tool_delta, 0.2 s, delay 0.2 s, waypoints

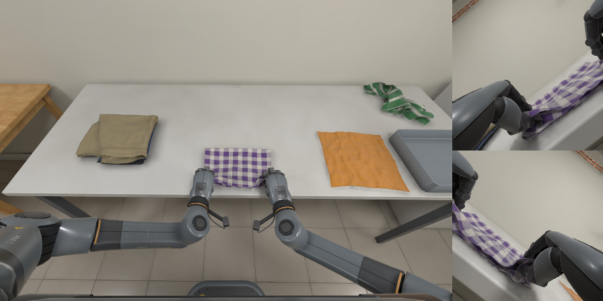R 149 636 367, -4 73 68, -5 -68 73, 0, tips 17 40 122, 24 56 124, 6 56 123, -13 51 121. L -59 635 378, 4 73 68, -6 68 -73, 0, tips 15 -37 124, 24 -49 125, 6 -50 125, -13 -48 121. Base. Head 0 52. Camera 1464, 0 78 62, 100 0 0

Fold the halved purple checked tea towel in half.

R500498502t501510496i499492497m500498499r500501500 L500501502501500500500t503480493i499511495m500507496r499499500 B500500500 E499500
